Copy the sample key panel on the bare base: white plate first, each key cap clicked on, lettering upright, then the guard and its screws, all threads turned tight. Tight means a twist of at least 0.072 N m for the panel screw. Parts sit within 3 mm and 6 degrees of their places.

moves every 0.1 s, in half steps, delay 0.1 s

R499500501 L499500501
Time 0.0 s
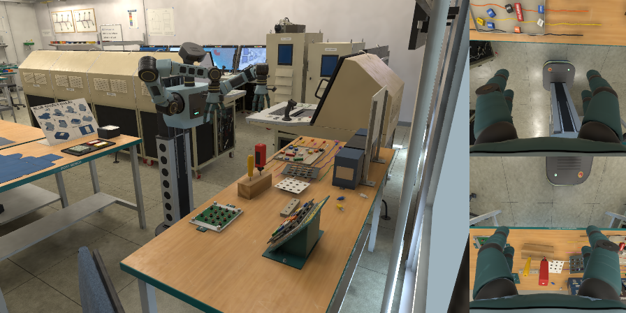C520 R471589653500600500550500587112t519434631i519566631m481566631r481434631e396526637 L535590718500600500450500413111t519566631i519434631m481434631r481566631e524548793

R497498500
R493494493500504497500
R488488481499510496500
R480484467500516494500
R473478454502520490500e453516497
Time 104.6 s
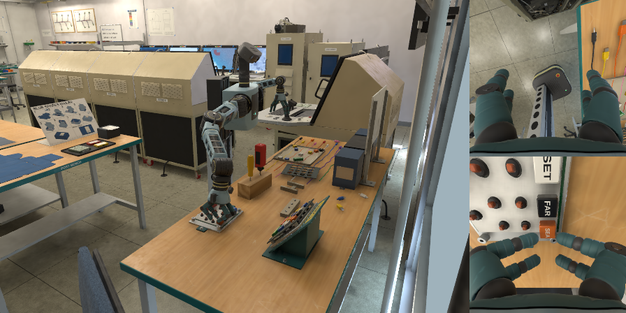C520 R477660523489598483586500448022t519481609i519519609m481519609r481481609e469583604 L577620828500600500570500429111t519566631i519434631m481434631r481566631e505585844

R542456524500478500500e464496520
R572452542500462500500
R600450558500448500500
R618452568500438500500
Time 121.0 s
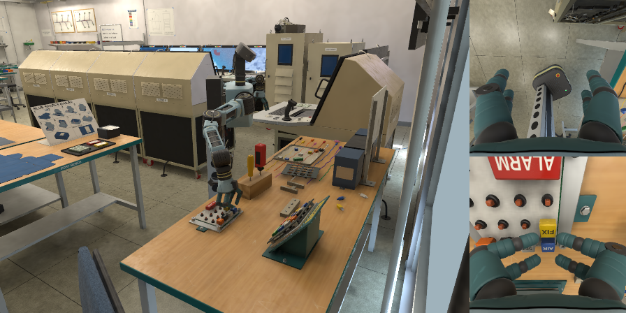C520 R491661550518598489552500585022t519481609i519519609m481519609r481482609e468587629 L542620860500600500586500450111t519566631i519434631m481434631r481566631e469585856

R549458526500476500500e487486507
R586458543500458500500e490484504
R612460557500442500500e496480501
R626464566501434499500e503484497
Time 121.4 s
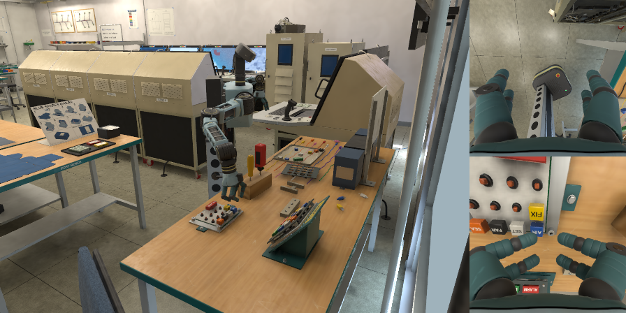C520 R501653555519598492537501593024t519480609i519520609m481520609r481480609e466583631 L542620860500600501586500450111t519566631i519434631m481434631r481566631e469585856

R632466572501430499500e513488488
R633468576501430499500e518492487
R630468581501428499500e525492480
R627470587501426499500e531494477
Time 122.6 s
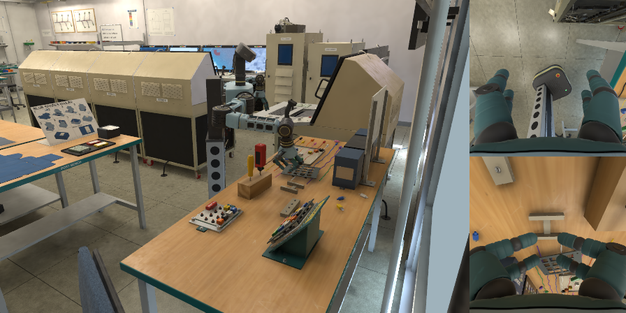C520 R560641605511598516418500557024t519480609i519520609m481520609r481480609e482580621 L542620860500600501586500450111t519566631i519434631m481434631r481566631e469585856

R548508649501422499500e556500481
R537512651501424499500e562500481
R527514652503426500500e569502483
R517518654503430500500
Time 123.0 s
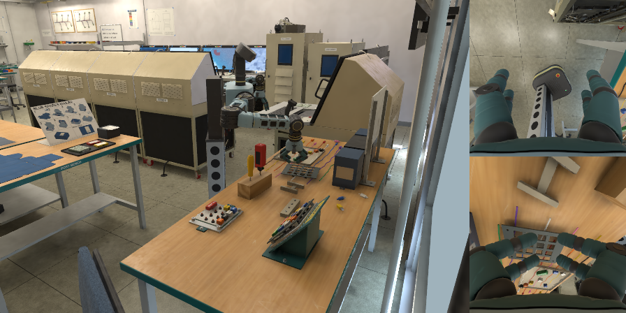C520 R569642632502598520401500512024t519480609i519520609m481520609r481480609e492580617 L542620860500600500586500450111t519566631i519434631m481434631r481566631e469585856

R511522653503432500500
R505526653503434500500
R501528654503434500500
R498530654503436500500
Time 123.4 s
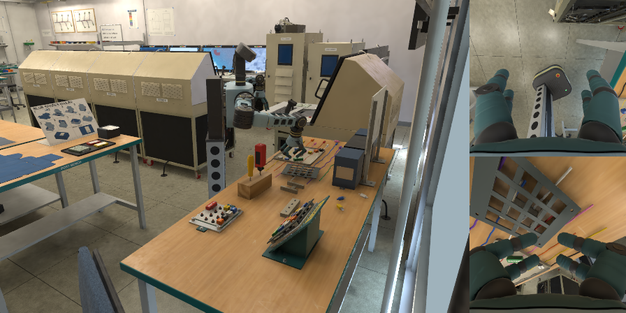C520 R571646659493598519405499469024t519480609i519520609m481520609r481480609e508580615 L542620860500600500586500450111t519566631i519434631m481434631r481566631e469585856

R493532654501438499500
R490534651503440497500e646512542
R489534647504442499500e648514562
R489530630503448500500e630516567
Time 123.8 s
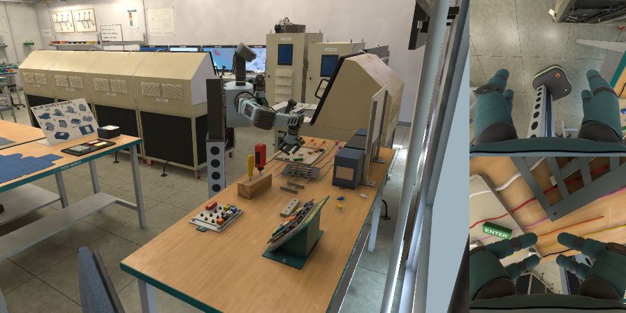C520 R571652687486598515424499435024t519480609i519520609m481520609r481480609e533582619 L543620860500600501586500450111t519566631i519434631m481434631r481566631e469585856

R490524602503460500500
R493514566501474499500
R494506532
hold
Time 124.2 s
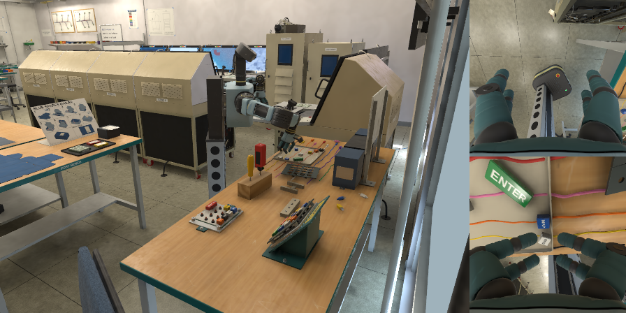C520 R569656706482598511444499417024t519480609i519520609m481520609r481480609e553585630 L543620860500600500586500450111t519566631i519434631m481434631r481566631e469585856

R499500501
hold
hold
hold
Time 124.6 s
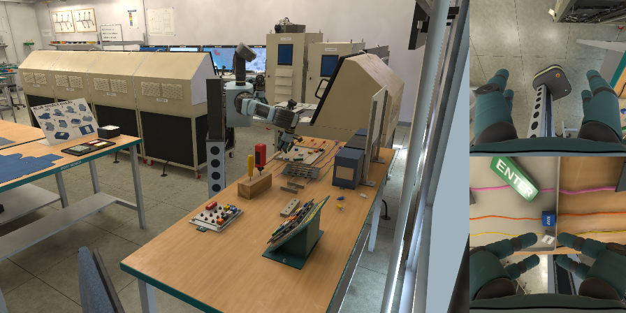C520 R569657708483598511445500416024t519480609i519520609m481520609r481480609e554585631 L543620860500600500586500450111t519566631i519434631m481434631r481566631e469585856

hold
R494500497
hold
hold
hold
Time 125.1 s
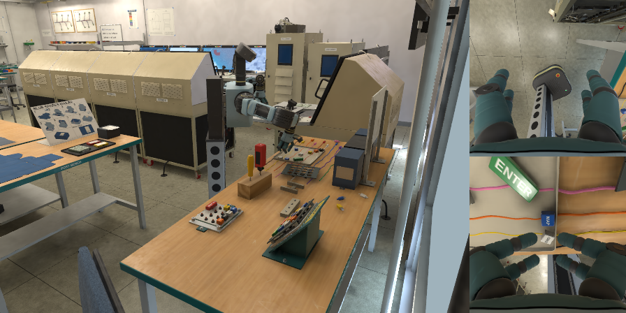C520 R569657707483598511445500416024t519480609i519520609m481520609r481480609e554585631 L543620860500600500586500450111t519566631i519434631m481434631r481566631e469585856

R499514499
R499528499
R497536497
R497536497
R497532497
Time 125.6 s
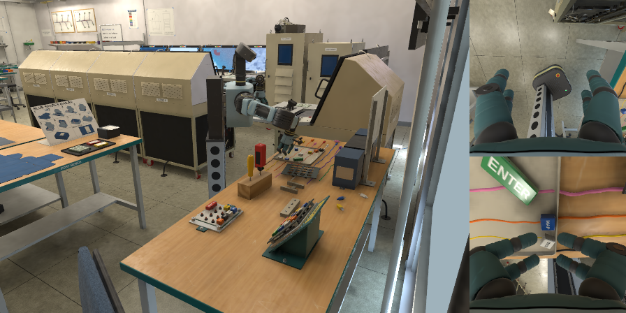C520 R569661707482598511445500416024t519480609i519520609m481520609r481480609e554587631 L543620860500600500586500450111t519566631i519434631m481434631r481566631e469585856

R497528500501500499500t500505500i500495500m500495500r500505500
hold
R499508499t500505500m500495500r500505500
Rt500505500i500495500m500495500r500505500
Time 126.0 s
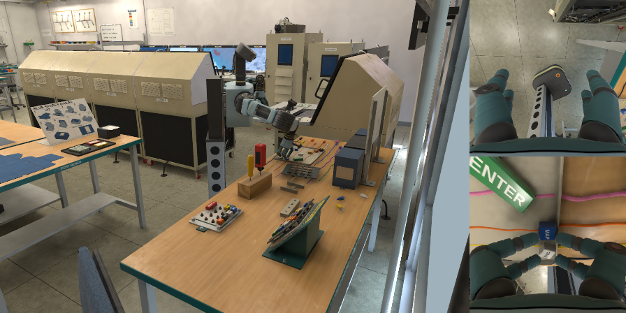C520 R568666707483598511445500416017t519483609i519517609m481517609r481483609e554589632 L543620860500600500586500450111t519566631i519434631m481434631r481566631e469585856

Rt500500501i500500501m500495500r500505500
Rt500499500i500501500m500495500r500505500
Rm500495500r500505500
Rm500495500r500505500
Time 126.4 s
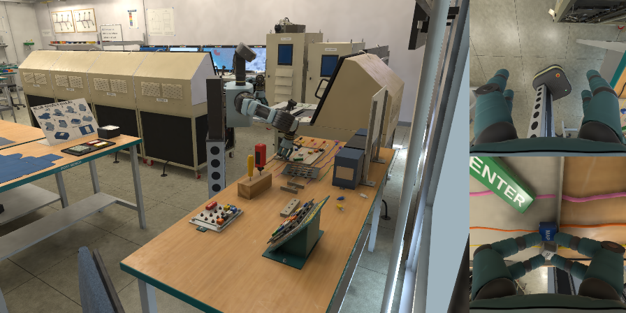C520 R568666707483598511445500416015t519485609i519516609m481511609r481489609e554589632 L543620860500600500586500450111t519566631i519434631m481434631r481566631e469585856

Rm500495500r500505500
Rm500500499r500500499
Rt500503498i500496498m500498497r500503497
hold
R499496499m500497498
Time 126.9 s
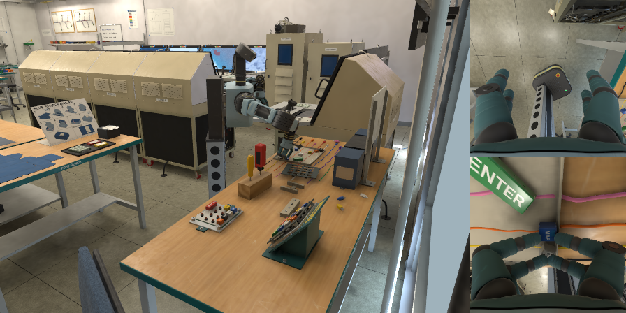C520 R568666707483598512445500416013t519485608i519515608m481507608r481493608e554589632 L543620860500600500586500450111t519566631i519434631m481434631r481566631e469585856

R499482499i500497499
R499464493500502500500t500502499i500496498m500497498r500503498
R505454473500512500500
R511452447500526500500t500503499i500496498m500496498r500504498
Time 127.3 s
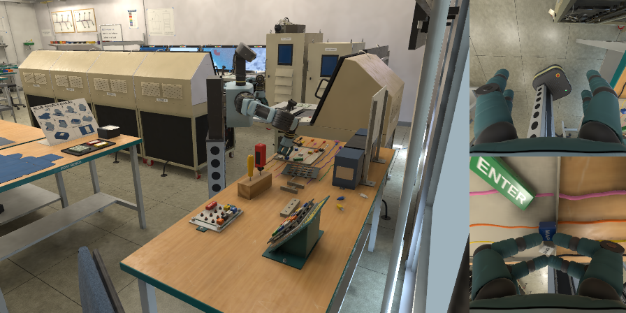C520 R569662707483598512445500417012t519486608i519514608m481507607r481494608e554588631 L543620860500600500586500450111t519566631i519434631m481434631r481566631e469585856

R519452412501546501500t500504498i500495497m500495497r500505497
R523450383501560501500i500494497
R525450365499568501500t500505498i500493496m500494496r500506496
R525450359499572501500t500505497i500492495r500507495
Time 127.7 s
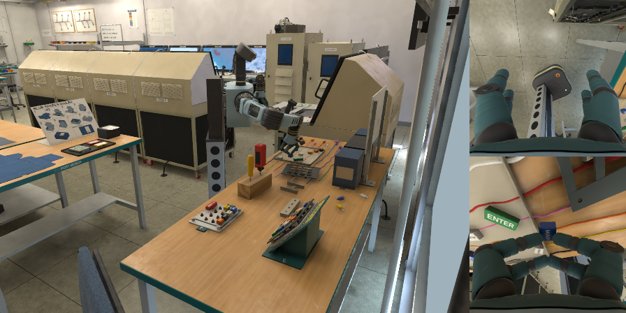C520 R573653690487598517423501437011t519486608i519514608m481506607r481494608e539583621 L543620860500600500586500450111t519566631i519434631m481434631r481566631e469585856

R522450359499574501500i500491494m500493495
R521450358499576501500t500506496i500490494m500492495r500508494
R518452358499578501500i500490493m500491494
R514452356499580501500t500507496i500489493r500509494e412498499
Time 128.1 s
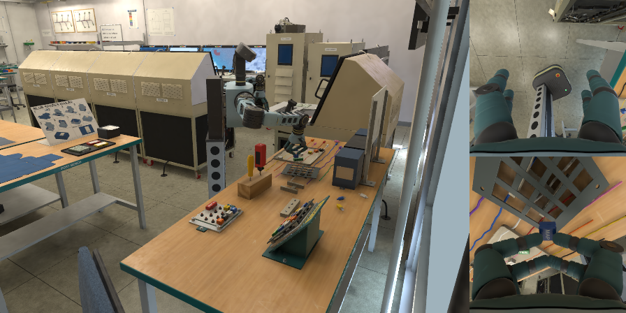C520 R577644665496598521402501478011t519487608i519514608m481506607r481495608e517580615 L542620860500600500586500450111t519566631i519434631m481434631r481566631e469585856

R510454355499582501500e423504503 Le503498500
R503456356499584501500e432506506
R497460358499586501500e442504508
R490466362499586501500e450500508
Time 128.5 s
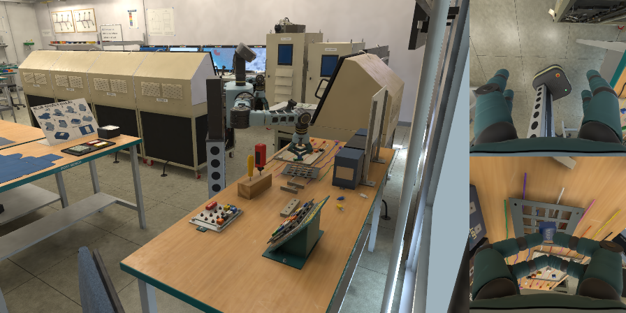C520 R579636639506598521404500529011t519487608i519514609m481505608r481495608e502580615 L542620860500600500586500450111t519566631i519434631m481434631r481566631e469585856

R483470366499588501500e454502510
R475474370499588501500e460502510
R467480376499588501500e459502511
R459484382499588501500e461500511
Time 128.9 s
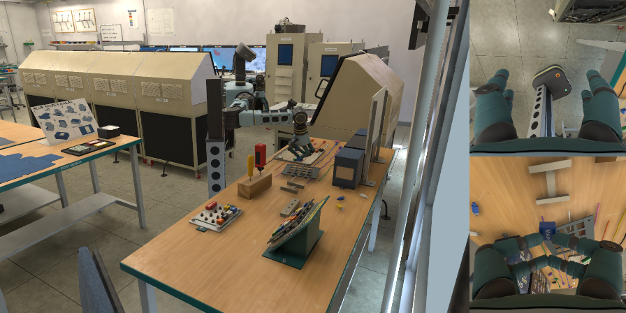C520 R575630612517598514439499579010t519487608i519513609m481505608r481495608e491580617 L542620860500600500586500450111t519566631i519434631m481434631r481566631e469585856

R451490388497588503500e463502513
R443496394497588503500e461502514
R435502400499588501500e460498515
R427508404499588501500e461500517
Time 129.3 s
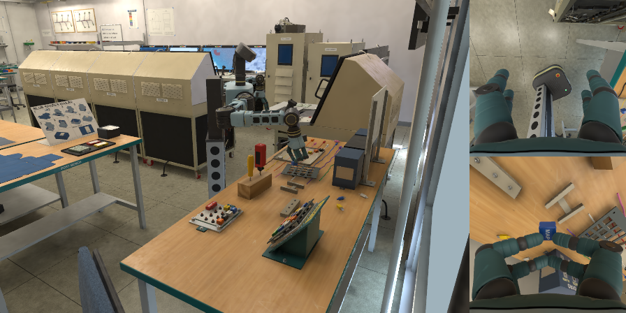C520 R567629594521598505483499598010t519487608i519513609m481505608r481495608e486581619 L542620860500600500586500450111t519566631i519434631m481434631r481566631e469585856

R420512408499588501500e458502520
R413518412499586501500
R406524418497586503500
R401528423497586503500
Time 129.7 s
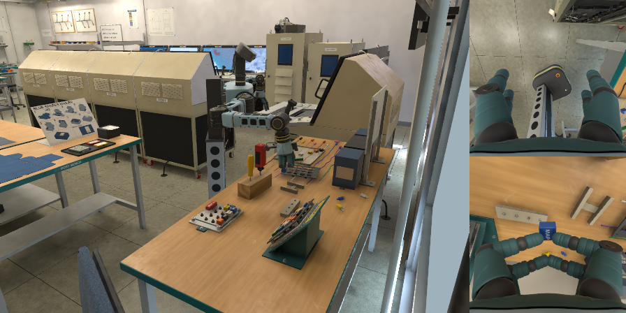C520 R552631577520598494537498593010t519487608i519513609m481505608r481495608e478581622 L542620860500600500586500450111t519566631i519434631m481434631r481566631e469585856

R394530427499588501500e465500521
R388534429499588501500e469504520
R382536435499586501500e472506517
R376540437499586501500e477506516 Le496496498
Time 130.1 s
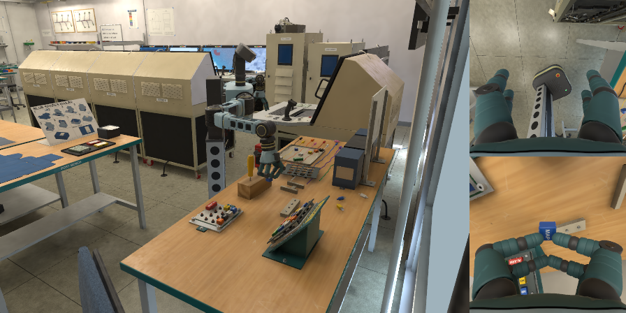C520 R533637564513598484580499560010t519487608i519513609m481505608r481495608e472581626 L542620860500600500586500450111t519566631i519434631m481434631r481566631e469585856

R374542440499586501500e481508515
R372544444499586501500e490508507
R369546447500584503500e497510503
R369546450500582503500e504514499
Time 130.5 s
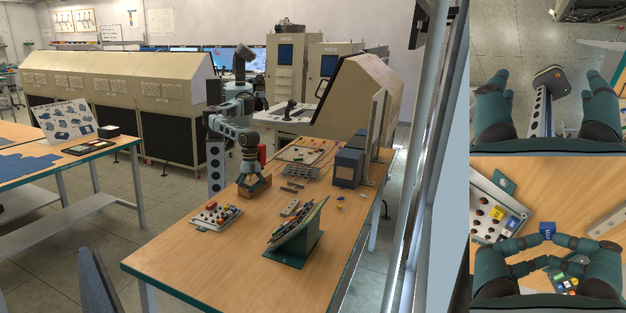C520 R506646551502598480600499503010t519487608i519513609m481505608r481495608e469582628 L542620860500600500586500450111t519566631i519434631m481434631r481566631e469585856

R372544450499580501500e513516493
R379544454499576501500e525520485
R401534464499562501500
R430524475498544504500i500489492m500491493r500509493
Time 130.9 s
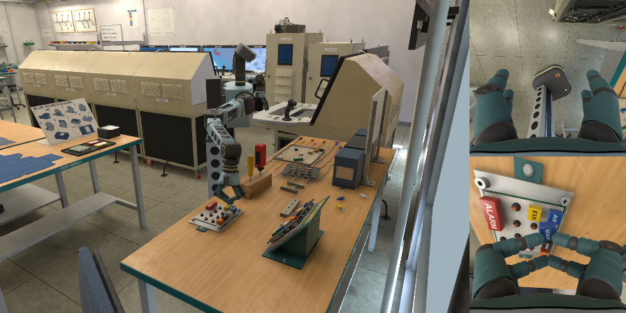C520 R486653544493598482592499462009t519487608i519513609m481505608r481495608e471585627 L542620860500600500586500450111t519566631i519434631m481434631r481566631e469585856

R462512486498524504500
hold
R499498499499502501500
Rt500504498i500492495m500494496r500506496
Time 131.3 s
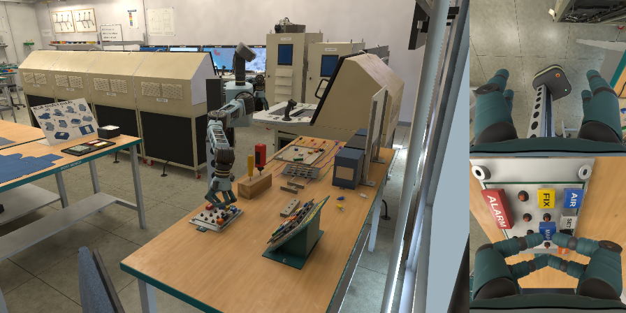C520 R479656541489598483585500448009t519487608i519513608m481505608r481495608e475587625 L542620860500600500586500450111t519566631i519434631m481434631r481566631e469584856

Rt500502499i500495496m500496498r500504497
hold
R501500501r500504497
R503500503t500503498i500496497
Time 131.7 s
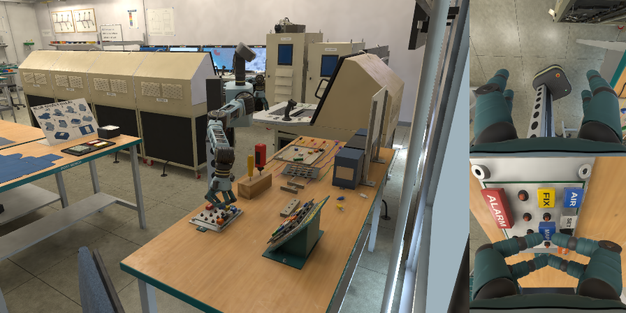C520 R479656541489598483585500448009t519487609i519512608m481506608r481494608e475587625 L542620860500600500586500450111t519566631i519434631m481434631r481566631e469584856

hold
R503500503
hold
hold
hold
